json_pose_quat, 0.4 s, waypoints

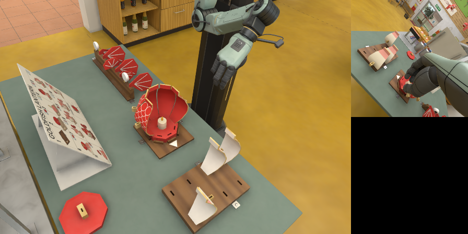R 263 361 1033, 12 -14 -98, 97 21 9, 15, tips 19 39 149, 30 74 150, 8 73 150, -13 49 79. Base. Camera 850 794 1584, -44 -52 -73, -80 60 6
{"arm": {"position": [0.263, 0.361, 1.033], "rotation": [0.089, 0.630, 0.771, -0.017], "gripper": 0.015, "thumb": [0.019, 0.039, 0.149], "index": [0.030, 0.074, 0.150], "middle": [0.008, 0.073, 0.150], "ring": [-0.013, 0.049, 0.079]}, "base": [0.000, 0.000, 0.000]}

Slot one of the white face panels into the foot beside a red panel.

{"arm": {"position": [0.368, 0.455, 1.063], "rotation": [0.046, 0.650, 0.758, 0.017], "index": [0.031, 0.074, 0.151]}}
